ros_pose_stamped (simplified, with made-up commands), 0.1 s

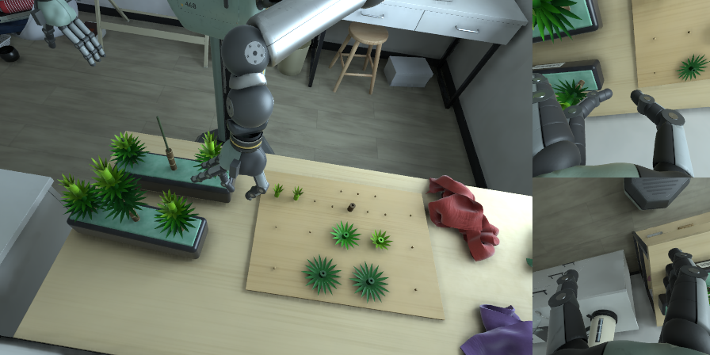R 371 -319 252, 0 0 -100, 0 100 0, 126, tips 0 -75 145, 23 74 147, 0 74 147, -23 74 147. L 626 292 231, 14 -2 -99, 6 100 -1, 26, tips 0 23 145, 23 -101 131, 0 -21 146, -23 -100 131. Base. Camera 941 411 805, -54 -11 -84, -31 95 8
right_pose: {position: {x: 0.3712, y: -0.3185, z: 0.2517}, orientation: {x: 0.000, y: 1.000, z: 0.001, w: 0.001}}
right_gripper: {position: 0.1261}
right_thumb: {thumb_x: 0.0000, thumb_y: -0.0753, thumb_z: 0.1451}
right_index: {index_x: 0.0230, index_y: 0.0737, index_z: 0.1467}
right_middle: {middle_x: 0.0000, middle_y: 0.0737, middle_z: 0.1467}
right_ring: {ring_x: -0.0230, ring_y: 0.0737, ring_z: 0.1467}
left_pose: {position: {x: 0.6261, y: 0.2917, z: 0.2315}, orientation: {x: 0.029, y: 0.997, z: -0.007, w: 0.069}}
left_gripper: {position: 0.0262}
left_thumb: {thumb_x: 0.0000, thumb_y: 0.0232, thumb_z: 0.1447}
left_index: {index_x: 0.0230, index_y: -0.1007, index_z: 0.1309}
left_middle: {middle_x: 0.0000, middle_y: -0.0207, middle_z: 0.1460}
left_ring: {ring_x: -0.0230, ring_y: -0.1002, ring_z: 0.1314}
base: {forward: 0.0000, left: 0.0000, turn_left: 0.000}

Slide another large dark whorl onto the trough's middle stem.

right_pose: {position: {x: 0.3712, y: -0.3187, z: 0.2518}, orientation: {x: 0.000, y: 1.000, z: 0.001, w: 0.001}}
right_index: {index_x: 0.0230, index_y: 0.0736, index_z: 0.1468}
right_middle: {middle_x: 0.0000, middle_y: 0.0736, middle_z: 0.1468}
right_ring: {ring_x: -0.0230, ring_y: 0.0736, ring_z: 0.1468}
left_pose: {position: {x: 0.6360, y: 0.3478, z: 0.1986}, orientation: {x: 0.035, y: 0.997, z: -0.004, w: 0.071}}
left_gripper: {position: 0.0247}
left_thumb: {thumb_x: 0.0000, thumb_y: 0.0224, thumb_z: 0.1448}
left_index: {index_x: 0.0230, index_y: -0.1023, index_z: 0.1294}
left_middle: {middle_x: 0.0000, middle_y: -0.0197, middle_z: 0.1460}
left_ring: {ring_x: -0.0230, ring_y: -0.1015, ring_z: 0.1300}
base: {forward: -0.0001, left: 0.0000, turn_left: 0.000}
